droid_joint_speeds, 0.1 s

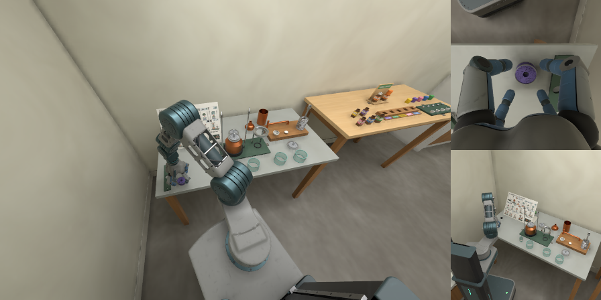R joints 11 -34 41 111 0 27 -4, 556 112 52, 0 0 -100, 89 46 0, 78, tips 0 -48 158, 49 0 157, 0 49 158, -48 0 157. Torso joints 587. Base. Camera 8 123 837, 57 -34 -75, -51 -86 0

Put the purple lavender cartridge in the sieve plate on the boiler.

[-0.01, 0.04, 0.30, -0.10, 0.00, -0.20, -0.03, 0.56, 0.000, 0.006, -0.010, -0.030, 0.000, -0.009, 0.000, -0.029, -0.009, 0.030, 0.000, -0.009, 0.000, 0.000, 0.000, 0.00]
